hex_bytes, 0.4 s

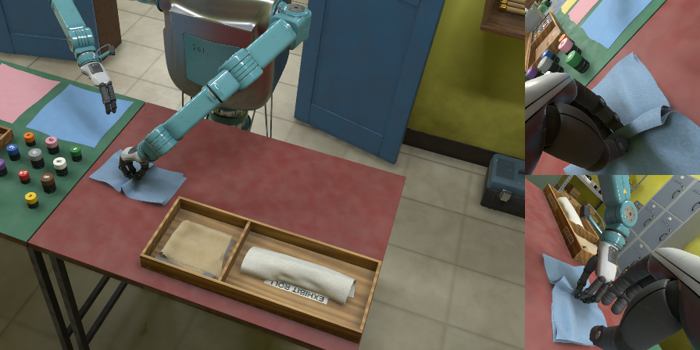R -392 1132 1396, 19 91 -36, 43 -40 -81, 26, tips 15 27 124, 22 67 125, 4 67 125. L -296 1248 1229, 0 100 0, 91 0 -42, 1, tips 15 -42 122, 21 -57 124, 4 -59 124. Base. Camera 2025, 4 70 71, 100 -6 0

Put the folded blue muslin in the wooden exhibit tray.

800800800800800800BB180080080080080080080080080080380970F800800800FFF8017F4803800800800800800800800800800
